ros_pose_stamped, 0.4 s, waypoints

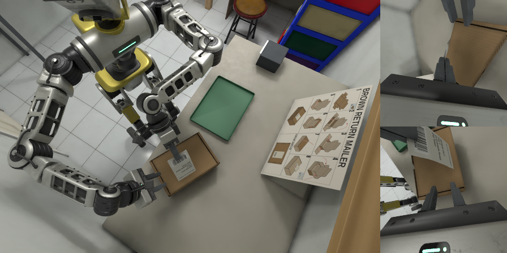R 534 -221 995, 13 60 -79, 98 -20 1, 32. L 521 -123 1050, 70 -13 -70, -69 13 -71, 0. Base. Camera 646 -188 1702, -25 25 -94, 68 74 1
right_pose: {position: {x: 0.5344, y: -0.2207, z: 0.9949}, orientation: {x: -0.731, y: -0.599, z: -0.256, w: 0.204}}
right_gripper: {position: 0.0316}
left_pose: {position: {x: 0.5208, y: -0.1230, z: 1.0499}, orientation: {x: -0.587, y: 0.712, z: -0.296, w: 0.246}}
left_gripper: {position: 0.0001}
base: {forward: 0.0000, left: 0.0000, turn_left: 0.000}

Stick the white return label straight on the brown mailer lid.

right_pose: {position: {x: 0.5344, y: -0.2207, z: 0.9948}, orientation: {x: -0.731, y: -0.599, z: -0.256, w: 0.204}}
left_pose: {position: {x: 0.5240, y: -0.1244, z: 1.0219}, orientation: {x: -0.591, y: 0.711, z: -0.292, w: 0.245}}
left_gripper: {position: 0.0000}
base: {forward: 0.0002, left: 0.0000, turn_left: 0.000}
